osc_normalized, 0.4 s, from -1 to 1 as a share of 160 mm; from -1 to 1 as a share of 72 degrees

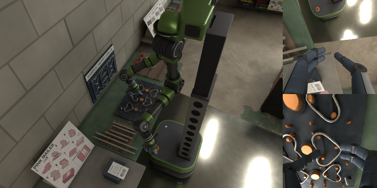R 397 37 835, 0 0 -100, 100 0 0, 43, tips 0 -30 129, 12 30 131, -12 30 131. L 71 472 919, 0 0 -100, -94 34 0, 22, tips 0 20 146, 12 -19 147, -12 -19 147. Base. Camera -174 1029 2211, 29 -58 -76, -91 -42 -4

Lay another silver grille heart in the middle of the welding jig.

[-0.003, 0.000, -0.073, 0.004, 0.003, 0.000, 0.56, 0.000, 0.000, 0.000, 0.000, 0.000, 0.000, 0.000, 0.000, 0.000, 0.000, 0.000, 0.000, 0.000, 0.000, 0.000, 0.66, 0.000, 0.000, 0.000, 0.000, 0.000, 0.000, 0.000, 0.000, 0.000, 0.000, 0.000, 0.000]
